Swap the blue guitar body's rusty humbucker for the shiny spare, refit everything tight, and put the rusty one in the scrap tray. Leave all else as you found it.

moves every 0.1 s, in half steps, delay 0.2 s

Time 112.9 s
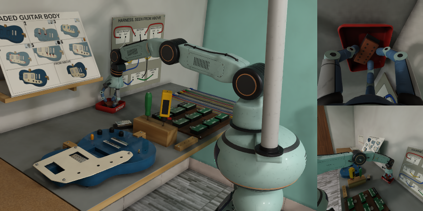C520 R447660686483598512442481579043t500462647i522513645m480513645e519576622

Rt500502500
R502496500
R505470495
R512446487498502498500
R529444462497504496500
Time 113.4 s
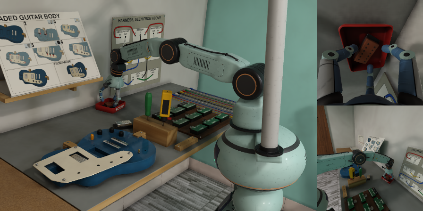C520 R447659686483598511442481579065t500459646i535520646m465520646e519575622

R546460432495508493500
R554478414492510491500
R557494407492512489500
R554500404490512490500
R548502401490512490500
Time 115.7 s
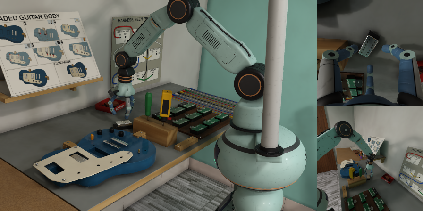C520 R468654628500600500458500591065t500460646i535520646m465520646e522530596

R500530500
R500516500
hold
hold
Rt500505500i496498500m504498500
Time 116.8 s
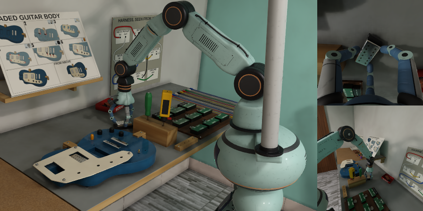C520 R468663628500600500458500591054t500466646i530518646m469518646e519536598

Ri496497500m499500500
Ri496497500
Rt500502500i499498500m501499500
Rt500507498i495496497m507496498
Rt500511497i491493496m512493497
R500496500t500511496i489493495m511493496
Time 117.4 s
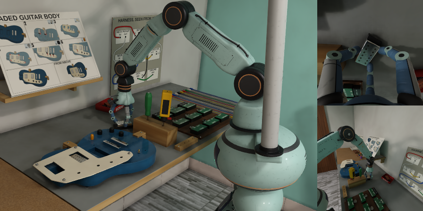C520 R468662628500600500458500591048t500466647i525515647m471517646e519536598

R500472500t500512496i491492496m508493497
R500442498i493492497m504494498
R499414494t500511497i496491498m503493499
R495406485
R481434455500498498500
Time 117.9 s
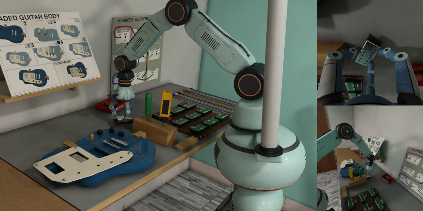C520 R468654628500600500458500591040t500468646i520515645m478515645e521532596

R469468425500490498500i496490498m503492498
R470488412500470500500
R481496414498450500500
R488498417498440500500i497490497m502492498
R490500416500438500500
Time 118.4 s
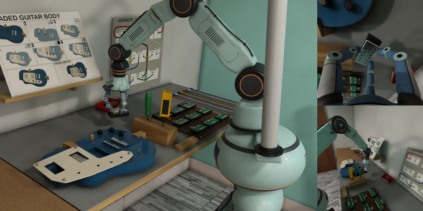C520 R462642609500600500439500580040t500467647i520514646m478514645e524522585

R490500416500440500500
R490500416500440500500
R490498416498438500500i498490497m501493498
R492498418498440498500
R492500416500438498500
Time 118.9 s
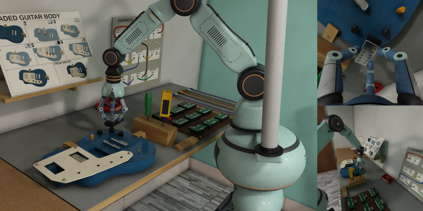C520 R459642589500600500408500538040t500466647i520513646m478513645e523521576

R490500416500440500500i492495496m507495497
R490500416498440500500
R490500418498440500500
R490500416500438500500i495492497
R490498416500440500500
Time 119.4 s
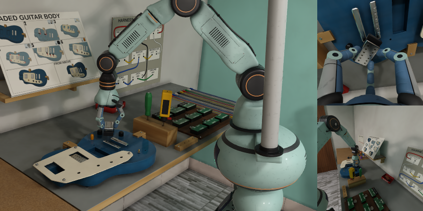C520 R457642566500600500402500481038t500467647i518514644m480514645e522521566

R490498416500440500500
R492500418500440500500
R492508430498448500500i496492498m503493498
R493516444498460500500
R496526470500478500500
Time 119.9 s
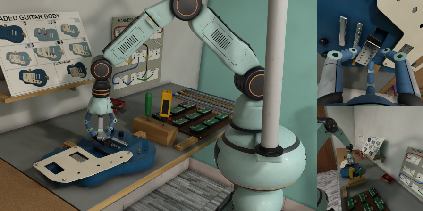C520 R454642543500600501428501431037t500467647i518514644m480514645e520522555

R498532490500492500500i497491497
R500520500
hold
hold
R500500500
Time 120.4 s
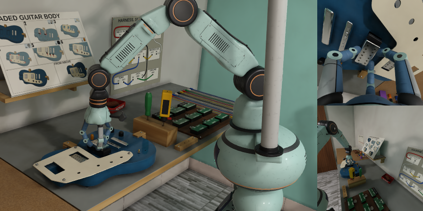C520 R453648538501600500438501421037t500467647i519514645m480514645e517527551

hold
hold
hold
R502500500499500504500
R502500498498500511500
R504500499497502515500i498491498m502493498
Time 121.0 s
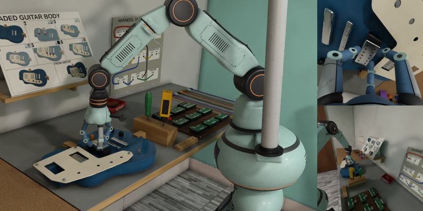C520 R453648538500600500438500421037t500467647i519514645m480514645e517527551

R506502501495502515500i494494497m505495497
R504502501496500511500
R502504502
R500504502
R500502500i495493497m503494498
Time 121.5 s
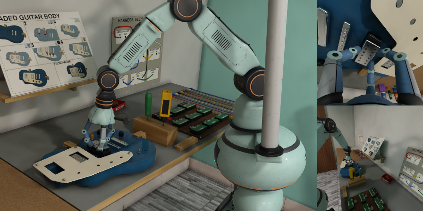C520 R454649538489599497438491422037t500467647i518514645m481514644e520523552

R504500499
R508500500
R506500501
R502502500501500496500
R500506498504500491500i496492498
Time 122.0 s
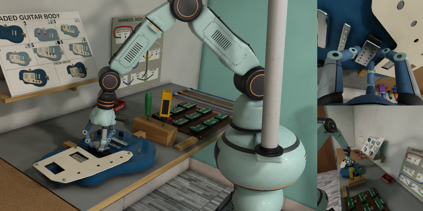C520 R455649538489599497438491422037t500467647i518514644m481514644e520523552

R498508498506500489500
R496510499506500487500
R496510499504500487500
R496512499504500491500
R496512499503500493500
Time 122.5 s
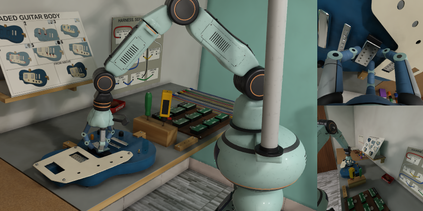C520 R454651538496600500438498421037t500467647i518515645m481515644e517526551

R498510498i496491497m502493499
R500508500
R500504500
hold
hold
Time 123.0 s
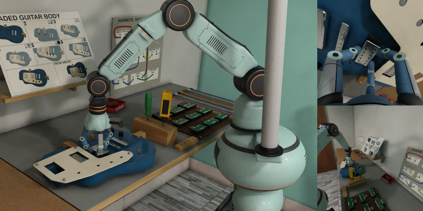C520 R454654537502600502438503421037t500467647i518514645m481514644e514531550

Rt500507498i497495498m502496499
Rt500502500i499499500m500499500
Rt500499500i501501500m499501500
Rt500497500i503501500m497502500
Rt500494499i509503500m492504500
Ri513504501m489503501
Rt500499500i511503502
Rt500502500i506501501m495501501
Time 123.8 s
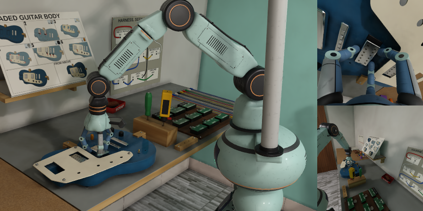C520 R454654537502600502438503421048t500462646i523517645m476517645e514531550

Ri504500501
R498500502496500503500i504500501m498500501
R499498504i504500501
R501498504498500502500i504500501
R500492500i501500500
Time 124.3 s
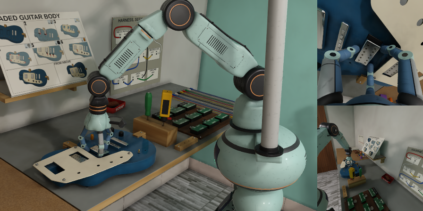C520 R454654538501600501438501421057t500463646i532518647m469519646e514530550

R500468500i499500500
R500448500
R502450500
R500464500
R498482500
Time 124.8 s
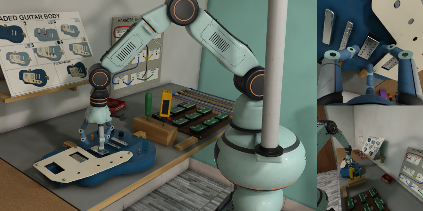C520 R454646538500600500438500421058t500463646i533518647m468519647e517526551

hold
hold
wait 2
R504492477512494500500t500508500i492496500m507496500
R506484450526484497500t500511500i489494500m510494500
R508478425540476496500t500511500i489494500m510494500
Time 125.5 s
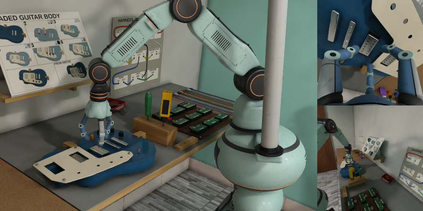C520 R454643538500600500438500421058t500463646i533518647m468519647e519524552

R507474411548470497500t500512500i488494499m511494500
R508478405555468497500t500502500i497499499m502499499
R510486406556468497500t500504498i493496497m507496497
R510498418554468495500t500501500i499499500m502499500
R511506431556468495500t500505499i495497499m506497499
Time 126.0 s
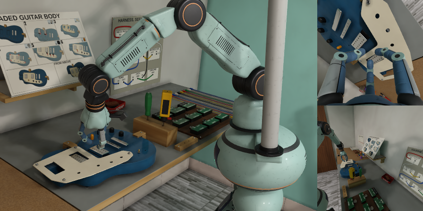C520 R455637519498593537458533415027t500478646i518511646m481511647e520530531

R512516436556466497500t500507498i492495497m508495497
R512520438556466497500t500502501i499499501m502499501
R512524438556466495500t500499500i500500501m500500501
R513526440556466495500t500503499i496498498m504498498
R513528442556466497500t500500501i499500500m500499500
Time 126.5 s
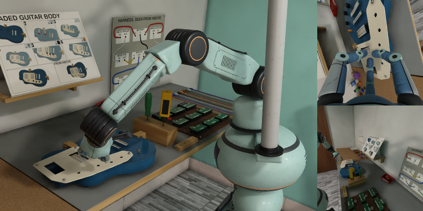C520 R458637501483564575484574434013t500484645i511507644m488507644e521552506

R514532446556466497500t500503499i496498498m504498498
R510544459556468495500t500506498i493496497m507496497
R507554474554468495500t500499501i504502502m496502502
R504560489546470497500m494503503
R498558502538476497500
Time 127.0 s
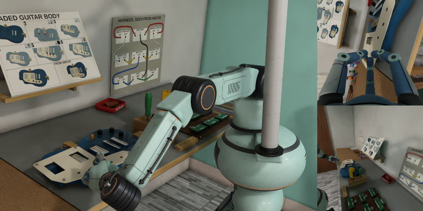C520 R460645486457517589503598482003t500488644i507504643m492504643e530588488

R491540516524486497500
R484522523
R489510518
hold
hold
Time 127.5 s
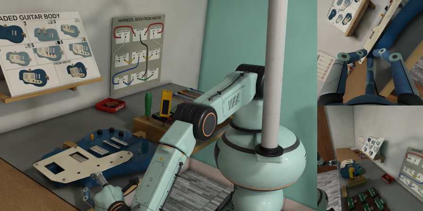C520 R458655487444498583505600506017t500483646i514508646m486508646e531599489

R500500500
hold
hold
hold
R490500512
R483500526502500502500
